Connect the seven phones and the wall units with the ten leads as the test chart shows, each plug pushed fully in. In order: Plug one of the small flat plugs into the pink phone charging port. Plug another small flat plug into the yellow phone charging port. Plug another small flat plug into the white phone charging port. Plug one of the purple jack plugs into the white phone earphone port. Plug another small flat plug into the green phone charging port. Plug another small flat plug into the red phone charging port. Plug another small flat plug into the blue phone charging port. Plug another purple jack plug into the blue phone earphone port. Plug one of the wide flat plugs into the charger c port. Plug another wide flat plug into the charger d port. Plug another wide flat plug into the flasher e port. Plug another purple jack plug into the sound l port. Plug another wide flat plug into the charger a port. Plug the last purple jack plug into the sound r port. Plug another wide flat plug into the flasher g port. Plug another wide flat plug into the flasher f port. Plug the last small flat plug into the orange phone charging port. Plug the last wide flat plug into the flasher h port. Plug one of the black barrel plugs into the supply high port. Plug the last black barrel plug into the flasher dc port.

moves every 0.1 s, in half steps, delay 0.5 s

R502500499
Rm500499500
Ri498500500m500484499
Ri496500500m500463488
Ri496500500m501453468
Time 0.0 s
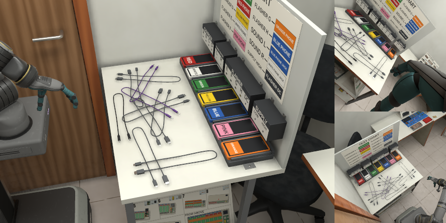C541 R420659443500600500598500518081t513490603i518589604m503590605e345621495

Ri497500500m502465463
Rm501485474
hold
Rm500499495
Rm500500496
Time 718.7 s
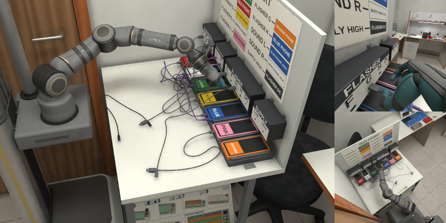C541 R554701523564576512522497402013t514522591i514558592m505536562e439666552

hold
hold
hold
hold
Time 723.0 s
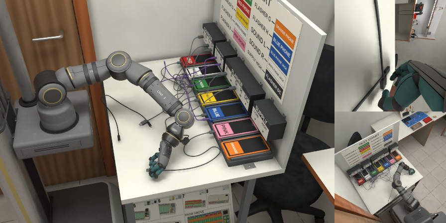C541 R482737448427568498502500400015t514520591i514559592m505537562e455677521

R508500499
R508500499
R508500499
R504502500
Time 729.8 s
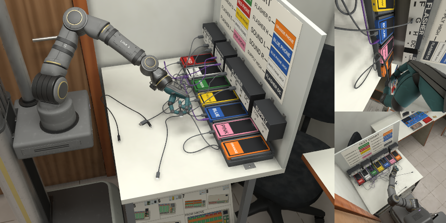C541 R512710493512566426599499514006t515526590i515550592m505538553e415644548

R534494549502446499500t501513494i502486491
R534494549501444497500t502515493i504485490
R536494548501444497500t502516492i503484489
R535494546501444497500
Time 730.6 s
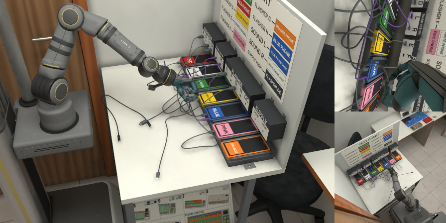C541 R525708511553565446572499570005t514526590i515550592m505538553e418633532

R537502534501444502500e555536492
R535502531501444502500
R537502530500446500500
R535500526500446500500
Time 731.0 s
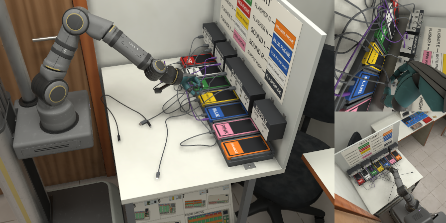C541 R532707519569564467545498589005t514526590i515550592m505538553e424633524

R538500527502446499500
R547500528502454499500
R555502531502464499500
R554502529502478499500
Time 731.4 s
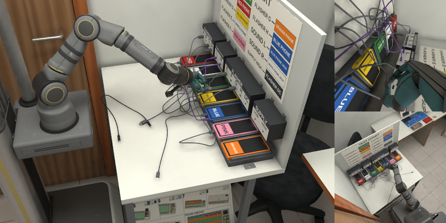C541 R538707526576565491513498599005t514526590i515550592m505538553e433638522

R550500524
R532498514
hold
R504498500
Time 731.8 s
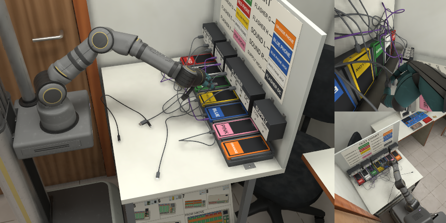C541 R547707533575565516480498598005t514526590i515550592m505538553e447652518

R502498499t502512494i503488492
Rt501507497i502492495m500500499
hold
hold
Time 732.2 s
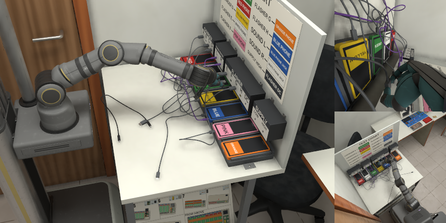C541 R553707536574565520476498597005t514526590i515550592m505538553e451659515

Ri501493496
hold
R504500500
R512500503498500501500
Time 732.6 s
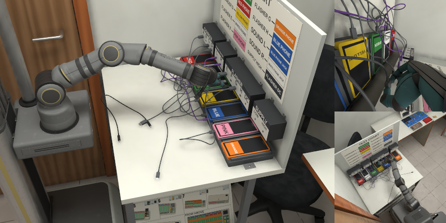C541 R553707536574564520476497597006t514526590i515550592m505538552e452660515

R519502505499500503500
R525502507498500505500
R522502506
Rt501509497i502491495m500500501
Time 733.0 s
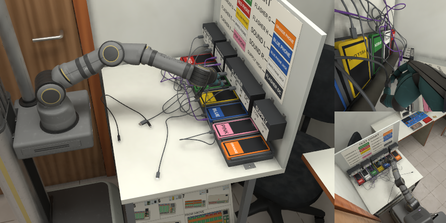C541 R554707536574564520476497597006t514526590i515550592m505538552e452660515

Rt501508497
R500498500t501507497i501493496
hold
hold
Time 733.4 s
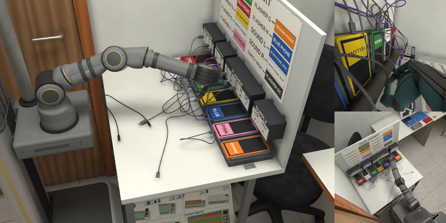C541 R557708537572566519476498597006t514526590i515550592m505538552e455666513

hold
hold
hold
hold
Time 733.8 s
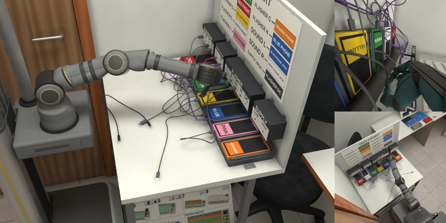C541 R558708538572566519476498597005t514526590i516550592m505538553e455667512

hold
hold
hold
hold
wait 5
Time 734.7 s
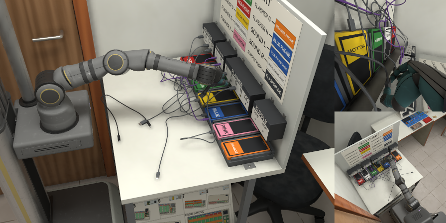C541 R558708538572566519476498597005t514526590i516550592m505538553e455667512

hold
hold
hold
hold
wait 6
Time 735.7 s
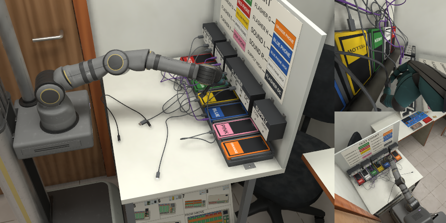C541 R558708538572566519476498597005t514526590i516550592m505538553e455667512

hold
hold
hold
hold
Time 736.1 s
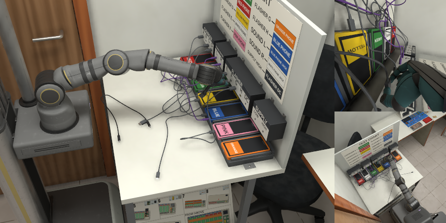C541 R558708538572566519476498597005t514526590i516550592m505538553e455667512

hold
hold
hold
hold
R500498500503500501500
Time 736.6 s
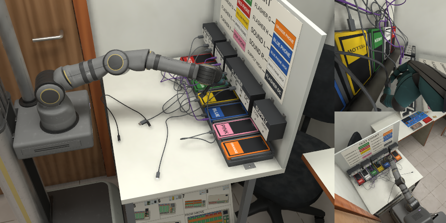C541 R558708538572566519476498597005t514526590i516550592m505538553e455667512

R500498500506498499500
R502498499
R504498500
R505498502
R505500502
R504498500
R504498498
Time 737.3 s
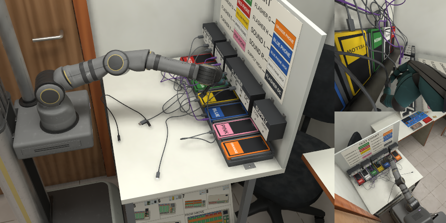C541 R558708538572566521475496597005t514526590i516550592m505538553e455668512

R504496500493500499500
R504498500485500496500
R505498502481500495500t502509497i501491495
R505500502482500495500t502510496i502490494
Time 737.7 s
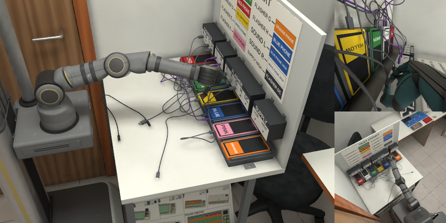C541 R559707538572566522475495597005t514526590i516550592m505538553e456669511

R504500500497500497500t502512495i502488493
R504500500511500500500t501514494i502487492
R504502498523500503500t501515493i500486491
R504500498528500505500t501516492i501485490
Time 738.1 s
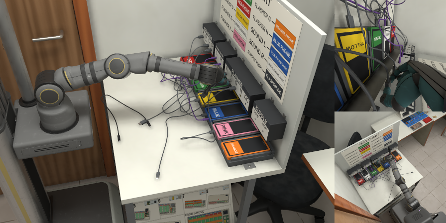C541 R559707538573566520475499597005t515526590i516550592m505538553e456670511

R504502498528500505500i503485491
R504502498524500505500
R504502500510500502500
R504502500496500500500
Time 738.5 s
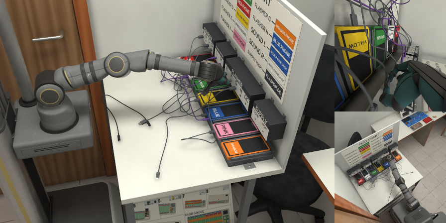C541 R560707538574565517475503597005t516526590i518550591m505538553e456670511

R505502502486502497500
R505500502485502496500
R505500502488500497500
hold
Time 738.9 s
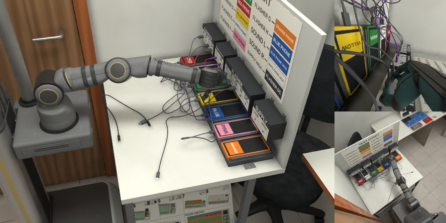C541 R560707538572563528475487596005t516526590i516550592m505538553e457673507

hold
hold
hold
hold
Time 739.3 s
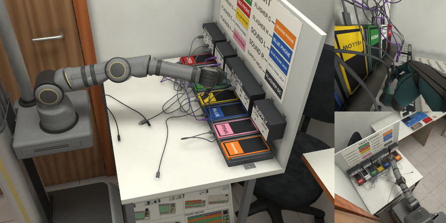C541 R560707538573564524475492597005t516526590i516550591m505538553e457672509

hold
R504502500501500497500t501520489i503481487
R504504500i503480486
R506504499502502495500t501522488i504480485
R509502501502502495500
R510502502501500493500
R512502502501500493500
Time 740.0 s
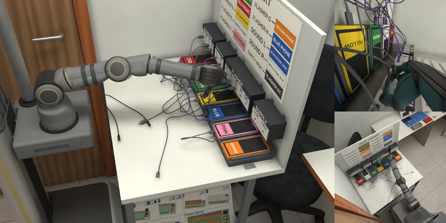C541 R560707538573564522475496597005t516526590i516550591m505538553e457672509

R513502501502500495500
R514502503502502495500
hold
R512504502
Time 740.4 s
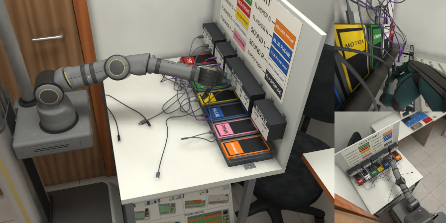C541 R560707538575562522475495597005t516526590i515550591m505538553e456671510

hold
hold
R512504502500500500500
hold
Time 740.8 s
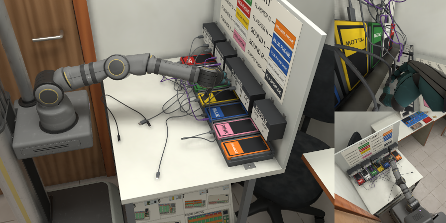C541 R561707538577559523475496597005t516526590i515550591m505538553e456670510

hold
R511506500501500497500
hold
R513508499501502497500
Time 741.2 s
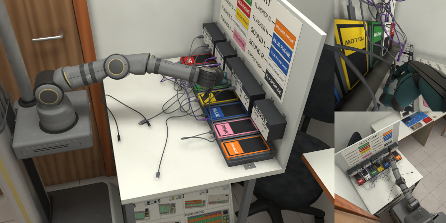C541 R561707538578559523475496597005t516526590i515550591m505538553e456670510

R513506501
hold
R513506501
hold
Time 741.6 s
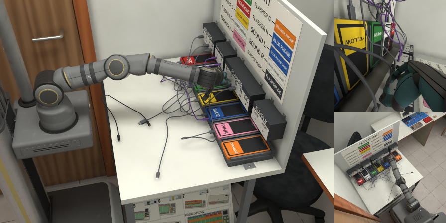C541 R561707538578559523474496597005t516526590i515550591m505538553e456670510

hold
hold
hold
R509504501t501518491i504483490
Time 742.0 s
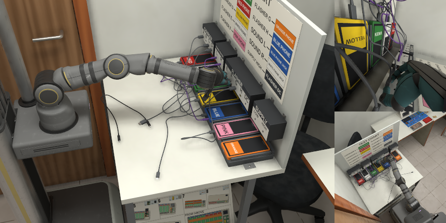C541 R561707538578558523475496597005t516526590i515551591m505538553e456670510

R504502500t500507497i501493497
R502500499t500499500i501500500
R500498500500500500500i500501500
R500498500493500499500t500497500i500502500
R498498501485500496500t499497501i499502500
R493500499481500495500t500497500i500502500
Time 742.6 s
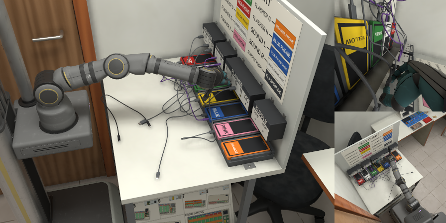C541 R561707538578558523475496597005t516526590i515551591m505538553e456670511

R483500496479500496500t499500500i500503500m500500502
R473502494486500497500m500499505
R468502492i499502500m500499506
R475486491m500499506
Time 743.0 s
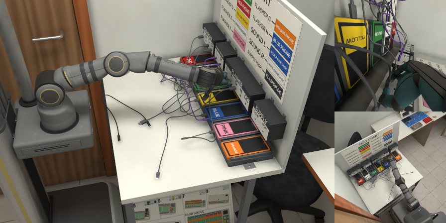C541 R561707538579558521475499597009t516523590i515553591m505538553e455668512

R485468496m500500504
R492470497m500500503
R497482499
hold
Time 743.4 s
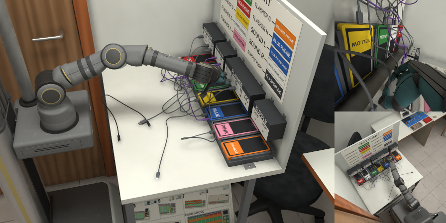C541 R557707537580557515475509596010t515523590i515555591m505537557e452661517

hold
hold
hold
hold
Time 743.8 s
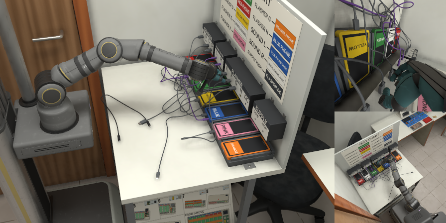C541 R555703537580558515475509596010t515523590i514556591m505536562e450658517

hold
hold
hold
hold
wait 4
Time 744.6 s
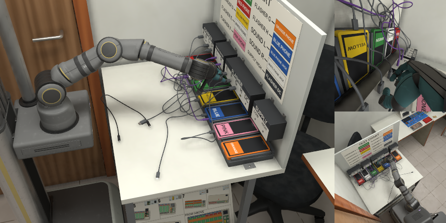C541 R555703537580558515475509596010t515523590i514556591m505536562e450657517

hold
hold
hold
hold
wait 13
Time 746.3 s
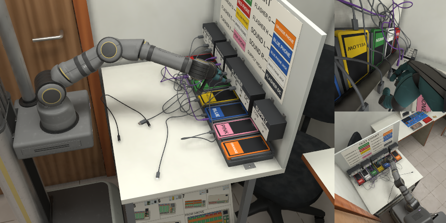C541 R555703537580558515475509596010t515523590i514556591m505536562e450657517

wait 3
R500514500
R503528501
R503532501
R503522501497500499500
hold
R500504500
hold
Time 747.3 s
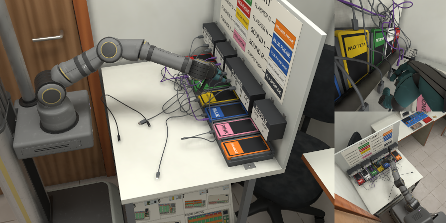C541 R555704537580558515475509596010t515523590i514556591m505536562e450658517

hold
hold
hold
Rt499504501i500496501
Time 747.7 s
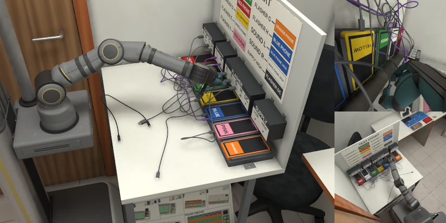C541 R556708537581557515475510596010t515523590i514556591m505536562e451659518

hold
Rt500504500i501495500
Rt500498500i501494500
Ri501496500
Rt500500499i500498499
Rt500505498i500497497m500500498
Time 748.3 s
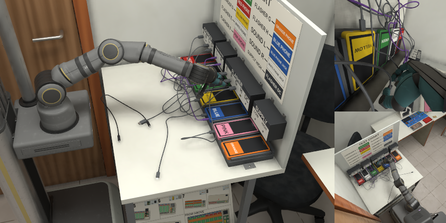C541 R556708537581557515475511596009t515524590i514555592m505536562e451659518

Rt501510496i501493495m500500497
R500498500t501509497
R504496498503500501500m500500497
R506496499
